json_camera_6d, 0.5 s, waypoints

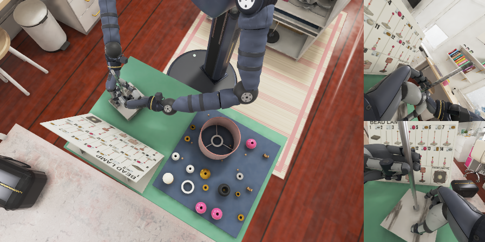R -276 -117 1124, 44 61 66, -64 73 -24, 55, tips 20 0 125, 16 95 126, 6 43 73, -10 41 64, -21 39 58. L -256 -142 991, -63 -74 23, 77 -62 13, 11, tips 14 -34 124, 24 -59 126, 6 -61 126, -10 -43 56, -22 -42 51. Base. Camera 1081, 0 -30 -95
{"right": {"position": [-0.276, -0.117, 1.124], "rotation": [0.630, 0.320, -0.707, -0.642, 0.728, -0.242], "gripper": 0.055, "thumb": [0.020, 0.000, 0.125], "index": [0.016, 0.095, 0.126], "middle": [0.006, 0.043, 0.073], "ring": [-0.010, 0.041, 0.064], "little": [-0.021, 0.039, 0.058]}, "left": {"position": [-0.256, -0.142, 0.991], "rotation": [-0.046, -0.260, -0.965, 0.772, -0.622, 0.130], "gripper": 0.011, "thumb": [0.014, -0.034, 0.124], "index": [0.024, -0.059, 0.126], "middle": [0.006, -0.061, 0.126], "ring": [-0.010, -0.043, 0.056], "little": [-0.022, -0.042, 0.051]}, "base": [0.000, 0.000, 0.000]}

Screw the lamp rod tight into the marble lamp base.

{"right": {"position": [-0.273, -0.115, 1.136], "rotation": [0.631, 0.331, -0.701, -0.642, 0.731, -0.233], "gripper": 0.056, "thumb": [0.015, -0.002, 0.125], "index": [0.015, 0.095, 0.126], "middle": [0.006, 0.043, 0.072], "ring": [-0.010, 0.041, 0.064], "little": [-0.021, 0.039, 0.058]}, "left": {"position": [-0.243, -0.124, 0.989], "rotation": [-0.051, -0.259, -0.965, 0.771, -0.625, 0.127], "gripper": 0.040, "thumb": [0.015, -0.020, 0.124], "index": [0.024, -0.074, 0.126], "middle": [0.006, -0.074, 0.126], "ring": [-0.010, -0.040, 0.063], "little": [-0.021, -0.039, 0.058]}, "base": [0.000, 0.000, 0.000]}
